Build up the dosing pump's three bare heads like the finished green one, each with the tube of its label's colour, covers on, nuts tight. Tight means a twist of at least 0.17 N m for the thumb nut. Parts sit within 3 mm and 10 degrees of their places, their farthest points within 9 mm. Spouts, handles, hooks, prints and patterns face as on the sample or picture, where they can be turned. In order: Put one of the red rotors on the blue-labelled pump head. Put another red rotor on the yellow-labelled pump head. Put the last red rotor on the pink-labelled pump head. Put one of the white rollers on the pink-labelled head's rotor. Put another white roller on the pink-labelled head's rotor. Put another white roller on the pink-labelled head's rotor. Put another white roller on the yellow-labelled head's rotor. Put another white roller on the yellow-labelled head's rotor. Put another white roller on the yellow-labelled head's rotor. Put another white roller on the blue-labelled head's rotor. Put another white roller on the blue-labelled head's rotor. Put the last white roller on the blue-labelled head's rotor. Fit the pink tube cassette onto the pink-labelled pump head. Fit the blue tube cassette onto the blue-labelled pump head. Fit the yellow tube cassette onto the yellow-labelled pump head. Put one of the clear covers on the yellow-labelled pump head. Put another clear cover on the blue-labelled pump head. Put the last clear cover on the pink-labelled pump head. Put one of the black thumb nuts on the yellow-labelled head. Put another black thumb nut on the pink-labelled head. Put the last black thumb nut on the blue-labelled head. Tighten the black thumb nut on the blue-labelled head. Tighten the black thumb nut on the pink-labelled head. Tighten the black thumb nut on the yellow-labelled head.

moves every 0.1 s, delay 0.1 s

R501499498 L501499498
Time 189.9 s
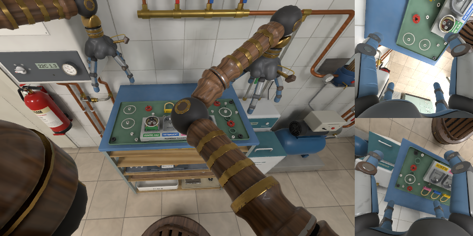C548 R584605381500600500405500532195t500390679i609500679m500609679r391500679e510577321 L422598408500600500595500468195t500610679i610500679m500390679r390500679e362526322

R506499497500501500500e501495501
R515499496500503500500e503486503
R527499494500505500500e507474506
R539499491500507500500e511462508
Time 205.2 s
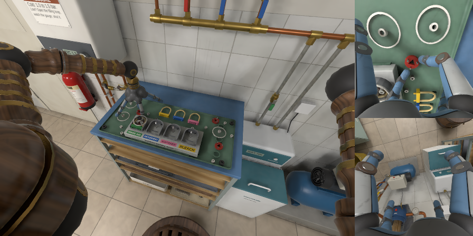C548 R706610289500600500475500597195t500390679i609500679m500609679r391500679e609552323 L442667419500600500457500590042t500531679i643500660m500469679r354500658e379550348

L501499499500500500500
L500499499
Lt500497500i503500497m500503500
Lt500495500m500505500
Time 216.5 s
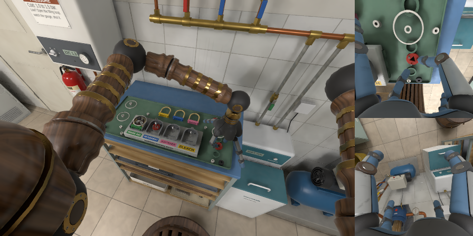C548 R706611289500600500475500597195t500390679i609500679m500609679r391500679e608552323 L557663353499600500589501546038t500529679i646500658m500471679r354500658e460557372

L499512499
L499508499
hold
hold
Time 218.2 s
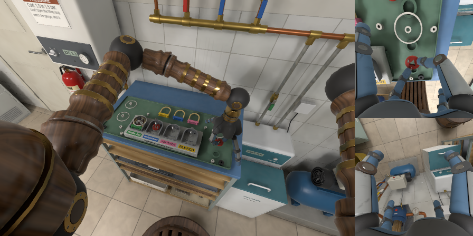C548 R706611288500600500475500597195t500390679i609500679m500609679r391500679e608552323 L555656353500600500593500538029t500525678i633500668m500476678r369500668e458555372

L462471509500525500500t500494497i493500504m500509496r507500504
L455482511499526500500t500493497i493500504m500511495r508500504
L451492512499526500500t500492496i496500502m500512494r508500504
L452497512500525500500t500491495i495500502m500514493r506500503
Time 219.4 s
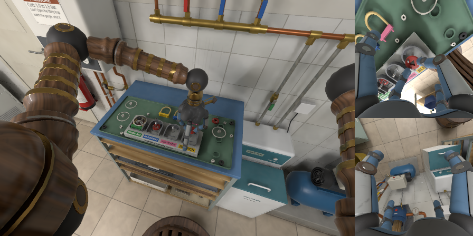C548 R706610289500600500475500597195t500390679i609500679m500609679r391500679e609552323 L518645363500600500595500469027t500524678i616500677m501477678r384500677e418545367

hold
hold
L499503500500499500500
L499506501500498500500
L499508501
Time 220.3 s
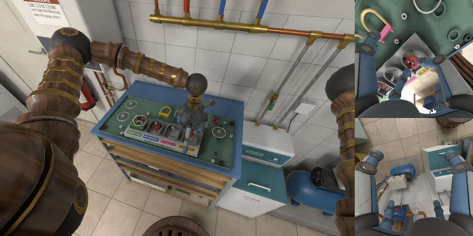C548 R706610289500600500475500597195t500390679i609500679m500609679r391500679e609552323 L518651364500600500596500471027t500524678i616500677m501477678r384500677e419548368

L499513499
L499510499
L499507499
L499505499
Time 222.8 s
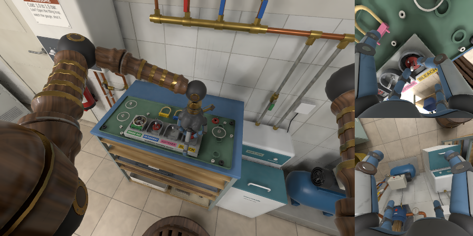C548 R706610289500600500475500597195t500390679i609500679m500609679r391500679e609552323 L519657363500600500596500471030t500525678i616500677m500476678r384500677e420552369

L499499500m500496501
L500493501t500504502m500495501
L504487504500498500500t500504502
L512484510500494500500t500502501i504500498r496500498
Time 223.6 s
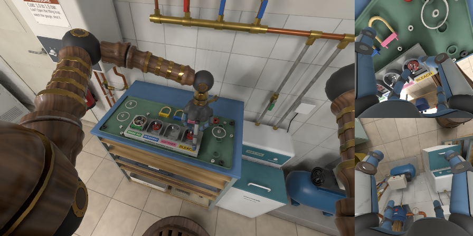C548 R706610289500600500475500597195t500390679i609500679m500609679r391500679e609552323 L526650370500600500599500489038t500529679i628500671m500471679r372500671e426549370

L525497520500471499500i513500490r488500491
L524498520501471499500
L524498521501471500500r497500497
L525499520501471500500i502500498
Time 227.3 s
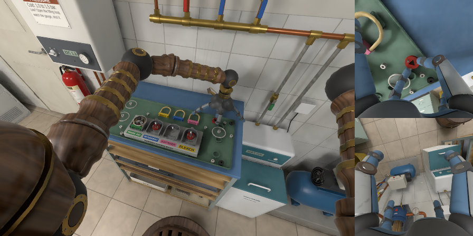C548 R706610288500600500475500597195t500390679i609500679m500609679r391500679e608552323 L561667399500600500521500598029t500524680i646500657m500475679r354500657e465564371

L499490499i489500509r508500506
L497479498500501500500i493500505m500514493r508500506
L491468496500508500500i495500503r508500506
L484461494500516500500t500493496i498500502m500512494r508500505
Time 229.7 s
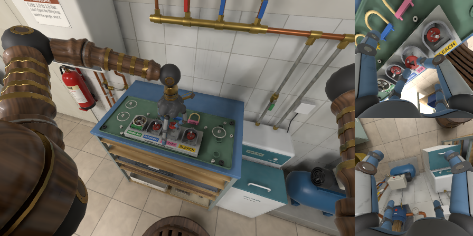C548 R706610289500600500475500597195t500390679i609500679m500609679r391500679e609552323 L495645371501600500595499469028t500523678i616500677m500476678r384500677e395544358

Li506500497r494500497
Lr495500497
hold
Li503500499r497500499
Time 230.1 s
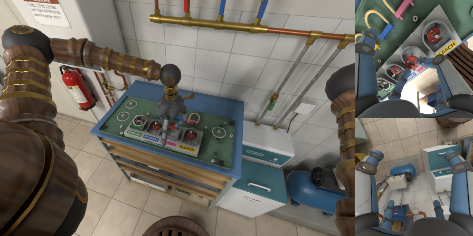C548 R706610289500600500475500597195t500390679i609500679m500609679r391500679e609552323 L495645371500600500595500469029t500524678i620500675m500475678r380500675e395544358

hold
hold
hold
L500500499
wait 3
L499502500
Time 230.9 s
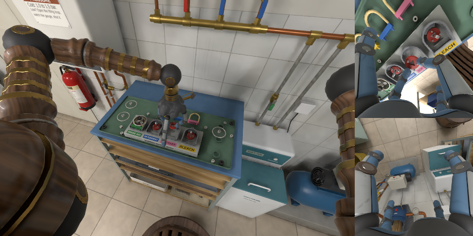C548 R706610289500600500475500597195t500390679i609500679m500609679r391500679e609552323 L495645371500600500595500469029t500524678i623500674m500475678r377500674e396544358

L500505501500499500500
L500507501
L500509500
L499512499
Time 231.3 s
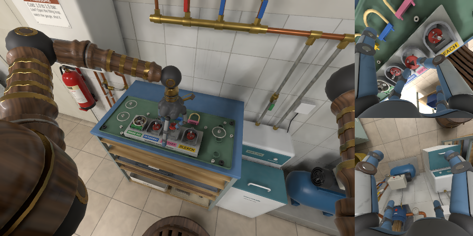C548 R706610289500600500475500597195t500390679i609500679m500609679r391500679e609552323 L495648371500600500595500470029t500524678i623500674m500475678r377500674e396545359

L499515499
L499515499
L500513499
L500510499
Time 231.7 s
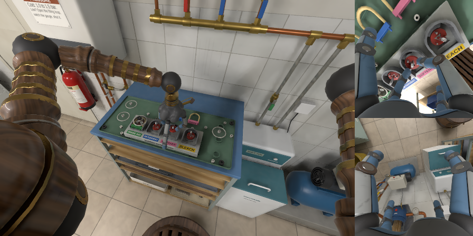C548 R706610289500600500475500597195t500390679i609500679m500609679r391500679e609552323 L495654371500600500595500470029t500524678i623500674m500475678r377500674e397549360

L500507499
L499505499
L499504499
hold
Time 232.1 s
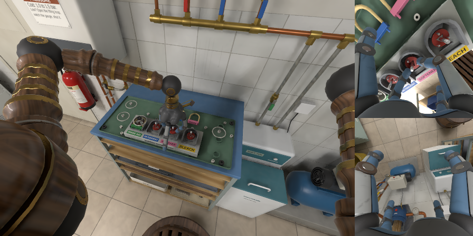C548 R706610289500600500475500597195t500390679i609500679m500609679r391500679e609552323 L495657371500600500595500470028t500524679i623500674m500476678r377500674e397551361

Lt500495498m499508497r501500500
Lt500494497i498500500m499509496r503500501
Lt500493497i497500501m499511495r504500502
L499499499t500492496i496500502m499512494r505500502
Li495500502
L499500499r503500502
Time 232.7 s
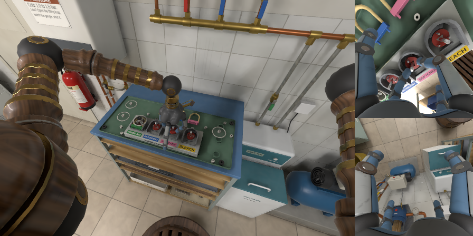C548 R706610289500600500475500597195t500390679i609500679m500609679r391500679e609552323 L495657371500600500595500470028t500524678i621500675m500476678r381500675e398551361

Li497500501r502500501
Lt500493497m500510495
Lt500497499m500504498r500500499
Lt500501500i501500500m500499500
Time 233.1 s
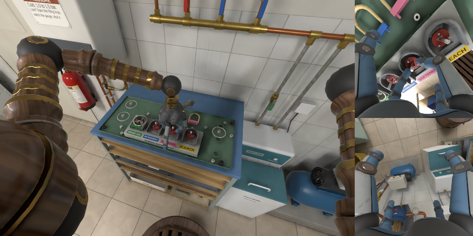C548 R706610289500600500475500597195t500390679i609500679m500609679r391500679e609552323 L495657371500600500595500470028t500523678i616500676m500476678r384500677e397551361

hold
Lt500502500m500498500r499500500
Lt500503500m500497500
Lt500503500
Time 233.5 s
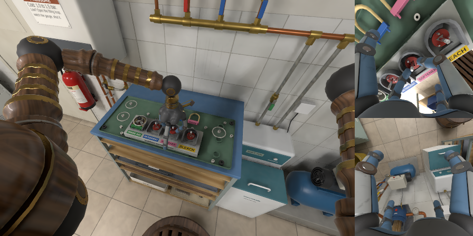C548 R706610289500600500475500597195t500390679i609500679m500609679r391500679e609552323 L495657371500600500595500470029t500524678i617500676m500476678r383500676e397551361

Lt500503500m500496501
Lt500504501
L500495499m500495502
L501489499t500504502
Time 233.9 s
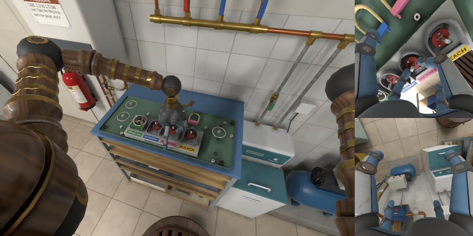C548 R706610289500600500475500597195t500390679i609500679m500609679r391500679e609552323 L495657371500600500595500470031t500525677i617500676m500475677r383500676e397551361

L510481502500499500500m500498501
L521475505i513500493r487500493
L533478509500499500500i518500489r480500489
L543484512500498500500i519500488r480500488
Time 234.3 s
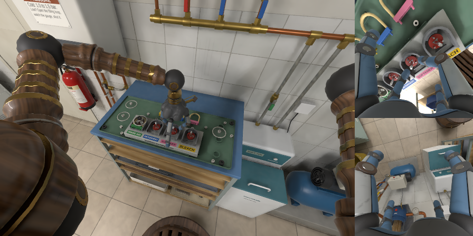C548 R706610289500600500475500597195t500390679i609500679m500609679r391500679e609552323 L500650373500600500596500471039t500529679i620500675m500471679r380500675e401547362

L548491513500497500500i515500489r485500489
L549496513501497500500i511500492r490500492
L548501513501498500500i508500494r493500494
L547505513501498499500
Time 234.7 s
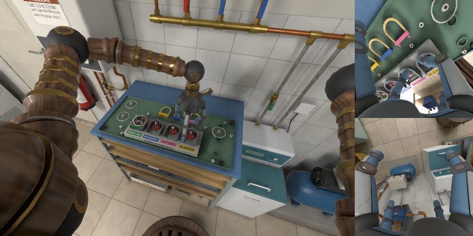C548 R706611289500600500475500597195t500390679i609500679m500609679r391500679e609552323 L520646378500600499597500475039t500529679i641500661m500471679r358500661e419547368

L543512512501498499500
L537520510501498499500r499500499
L526524507501498499500
L514525504501498499500
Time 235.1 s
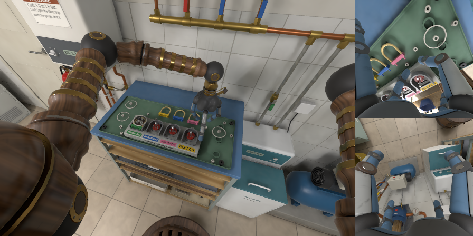C548 R706611288500600500475500597195t500390679i609500679m500609679r391500679e609552323 L539651384499600499597500478039t500529679i646500658m500471679r355500658e439553372

L504520502i500500499
L499513500
L498506499i501500499
hold
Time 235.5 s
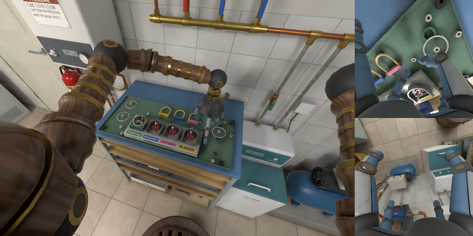C548 R706610288500600500475500597195t500390679i609500679m500609679r391500679e608552323 L543660385500600500598500479039t500529679i645500658m500471679r354500658e443559373

hold
hold
hold
hold
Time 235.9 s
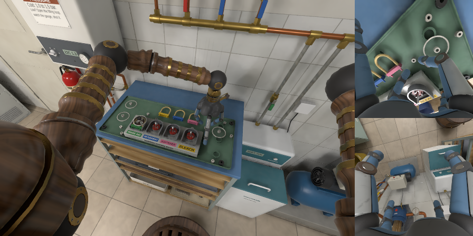C548 R706611288500600500475500597195t500390679i609500679m500609679r391500679e609552323 L543660385500600500598500479039t500529679i646500657m500471679r354500658e443559373

hold
hold
L498499500
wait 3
Lt500495500m500504500
Lt500494500m500505500
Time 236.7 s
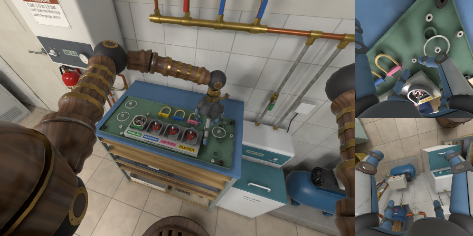C548 R706610288500600500475500597195t500390679i609500679m500609679r391500679e609552323 L543660385500600500598500479038t500529679i646500657m500471679r354500658e443559373

Lt500494500
Lt500498499m500503499
Lt500492496i496500504m500511495r504500503
Lt500499500i499500500m501500500r499500500
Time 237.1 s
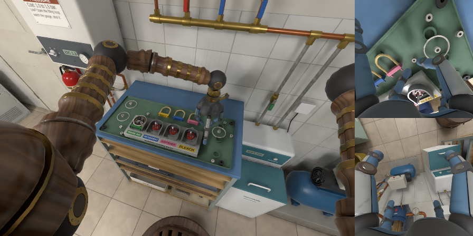C548 R706610288500600500475500597195t500390679i609500679m500609679r391500679e609552323 L543660385500600500598500479027t500523679i646500657m500476678r354500658e443559373

L498502499t500495498i498500502m500506497r502500502
L498507499t500492496i495500504m500511494r506500505
L499513499t500490495i492500506m500514493
L499516499t500506503i503500498m500494504r497500497
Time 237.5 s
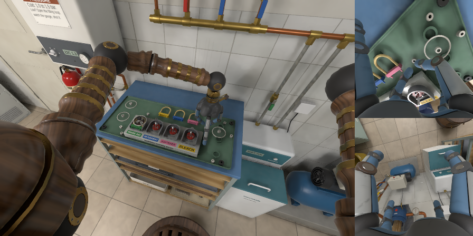C548 R706610288500600500475500597195t500390679i609500679m500609679r391500679e609552323 L543663385500600500598500479008t500514675i642500661m500487673r359500662e443560373

L499515499
L498512500
L498508499
L499503499500500500500
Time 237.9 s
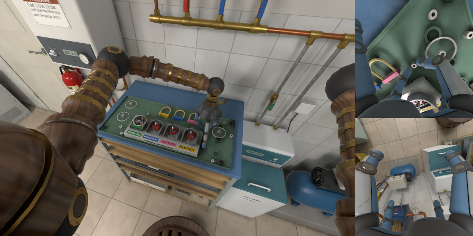C548 R706611288500600500475500597195t500390679i609500679m500609679r391500679e609552323 L542669385500600500598500479024t500522679i645500658m500479678r355500658e444563373

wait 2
Lt500499500m500501500
Lt500495500m500504500
hold
Lt500495500m500505500
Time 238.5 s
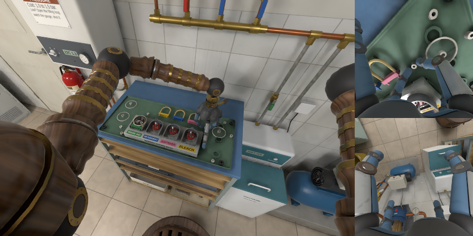C548 R706611288500600500475500597195t500390679i609500679m500609679r391500679e609552323 L543669385500600500598500479022t500521679i646500658m500479679r354500657e444564373

Lt500496500m500505500
Lt500498500m500502500
Lt500497498i498500502m500505497r502500502
Lt500496498i493500506r505500504
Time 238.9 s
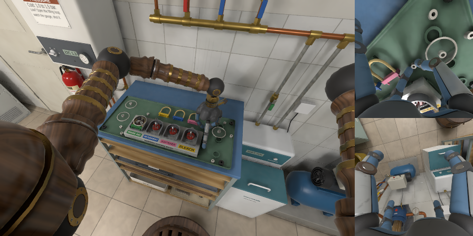C548 R706611288500600500475500597195t500390679i609500679m500609679r391500679e609552323 L543669385500600500598500479014t500516679i646500658m500483679r354500657e444564373

Lt500495498m500506497r507500506
Li492500506m500505498r508500506
L498499499i492500506r507500505
L498493499i493500505r507500505
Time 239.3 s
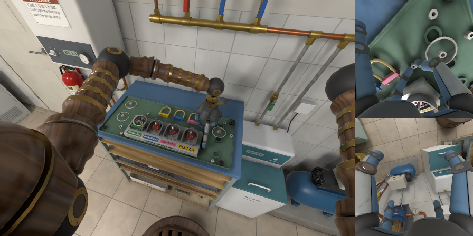C548 R706611288500600500475500597195t500390679i609500679m500609679r391500679e609552323 L543669385500600500598500479012t500515679i639500663m500484679r361500663e444564373

L498484499i493500505r505500504
L492471498t500497498r504500503
L483462497500501500500m499506497r504500503
L470464494500503500500
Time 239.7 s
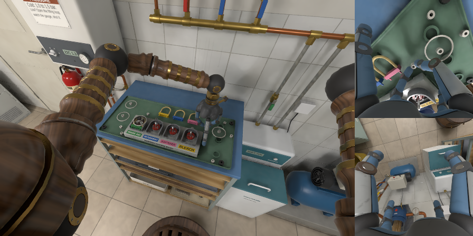C548 R706611288500600500475500597195t500390679i609500679m500609679r391500679e608552323 L541663385500600500598500479012t500515679i631500669m500483679r368500668e442560373

L458473491500503500500
L450483490499503500500
L447491490499504501500
L447497490499504501500
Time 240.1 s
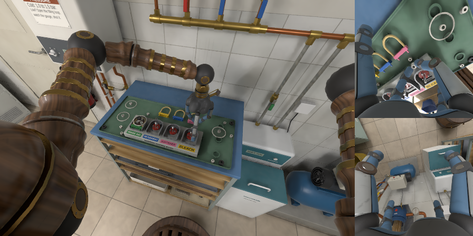C548 R706610288500600500475500597195t500390679i609500679m500609679r391500679e609552323 L525651382500600501597500475012t500515679i630500670m500484679r370500670e425550370

L449500489499503500500
L455500491499502500500
L463500492500502501500
L475500494
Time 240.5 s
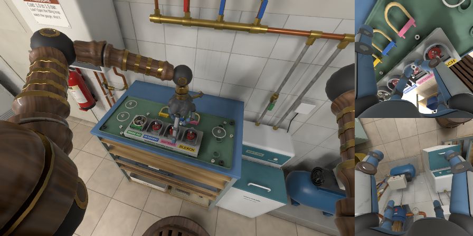C548 R706610288500600500475500597195t500390679i609500679m500609679r391500679e609552323 L504650378501600500595499470012t500515679i630500670m500484679r371500670e405547363

L485500497
L493499499
L498499499
hold
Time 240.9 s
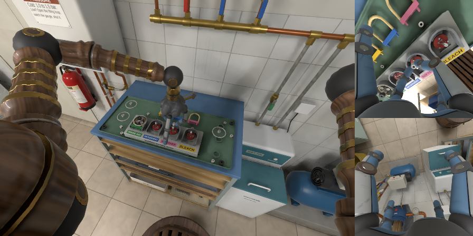C548 R706610289500600500475500597195t500390679i609500679m500609679r391500679e609552323 L497650376500600500595500469012t500515679i630500670m500484679r371500670e399546360

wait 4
L500500499
hold
hold
L500505500500501500500
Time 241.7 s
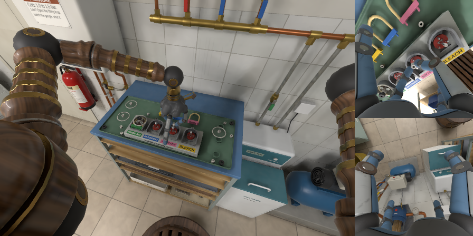C548 R706610289500600500475500597195t500390679i609500679m500609679r391500679e609552323 L497650376500600500595501469012t500515679i630500670m500484679r371500670e399546361

L500511500499501499500
L500511500
L499509499
L499507498
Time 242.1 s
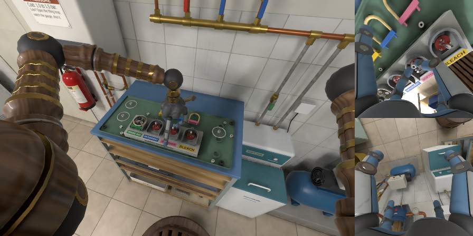C548 R706610289500600500475500597195t500390679i609500679m500609679r391500679e609552323 L497654377500600499595499468012t500515679i630500670m500484679r371500670e399549361

L500506498
L500506499501500500500
L499507499
L499504499
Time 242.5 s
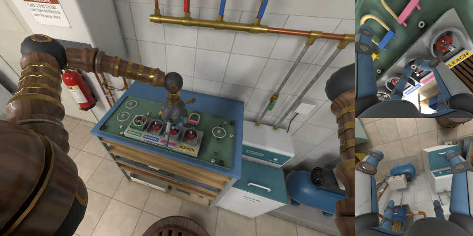C548 R706610289500600500475500597195t500390679i609500679m500609679r391500679e609552323 L497657377500600500595500468012t500515679i630500670m500484679r371500670e400550362

hold
hold
Lt500497499m500504499
Lt500499500m500501500
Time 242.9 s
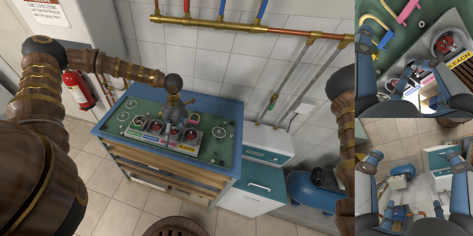C548 R706610289500600500475500597195t500390679i609500679m500609679r391500679e609552323 L497658377500600500595500468012t500515679i630500670m500484678r371500670e400551362

Lt500501500m500499500
Lt500501500
Lt500502500m500497500
Lt500503500m500496500
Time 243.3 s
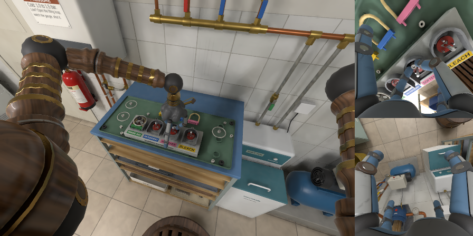C548 R706610289500600500475500597195t500390679i609500679m500609679r391500679e609552323 L497658377500600500595500468013t500516679i630500670m500484678r371500670e400551362

Lt500504500
Lt500504500m500496500
L500499500t500504501m500495501
L501494500t500505502
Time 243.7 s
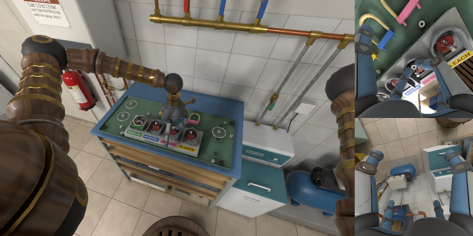C548 R706610289500600500475500597195t500390679i609500679m500609679r391500679e609552323 L497658377500600500595500468015t500517677i630500670m499482677r371500670e400551362

L505487500m501495502
L517482503500501500500t500505502m501498502
L530481506500503500500m500501501
L541485508500506500500t500501500i507500495m500502500r493500495
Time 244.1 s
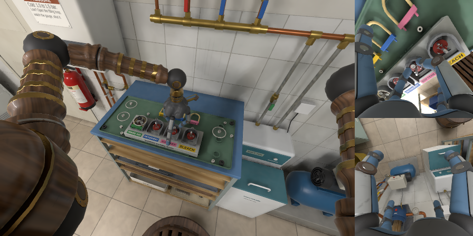C548 R706610289500600500475500597195t500390679i609500679m500609679r391500679e609552323 L502652378500600500595500467024t500522679i630500670m500478679r371500670e403549363

L547489510500508500500t500499500i512500492r488500492
L550494511500509500500t500498500i513500490r487500490
L550497510500510500500i509500492r491500493
L549498510501510499500i506500495r496500496
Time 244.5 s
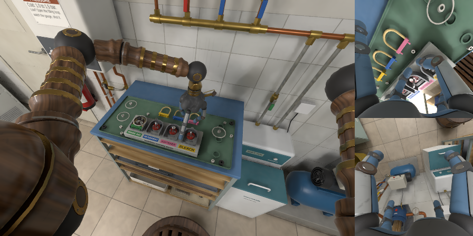C548 R706611289500600500475500597195t500390679i609500679m500609679r391500679e609552323 L523649382500600499590500456022t500521679i641500662m500479679r359500662e420549369

L549499511501509499500
L549499510501509499500r496500496
L549500510501509499500r497500497
L549501511501509499500r497500497
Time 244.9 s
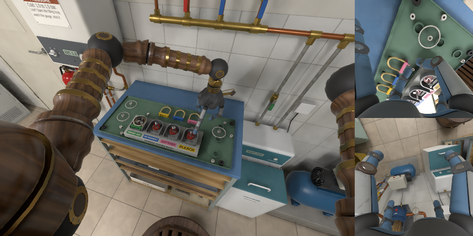C548 R706610288500600500475500597195t500390679i609500679m500609679r391500679e609552323 L545649387500600499582500443021t500520679i646500658m500479679r359500662e441552372

L549504511501510499500
L546508510501509499500r497500497
L541513509501508499500r497500497
L529518507501507499500r497500497
